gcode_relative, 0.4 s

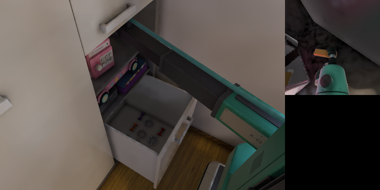R 183 1004 20, -70 54 -47, 62 79 0, 40. Camera -333 331 612, 54 33 -77, 52 -85 0

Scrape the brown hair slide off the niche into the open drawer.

G91 G1 X50.0 Y-16.8 Z-0.3 A0.8 B-3.6 C-11.6 S40.0
